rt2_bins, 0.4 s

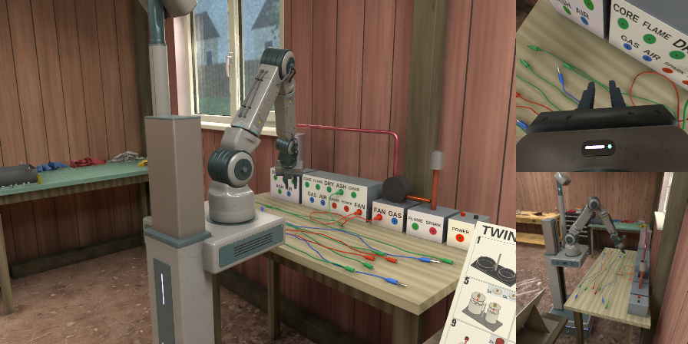R 546 150 131, 45 26 -85, 51 -86 0, 26. Base. Camera -765 -890 522, 71 67 -19, 68 -73 -2

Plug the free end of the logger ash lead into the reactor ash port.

0 133 190 126 127 128 184 195 128 128 128
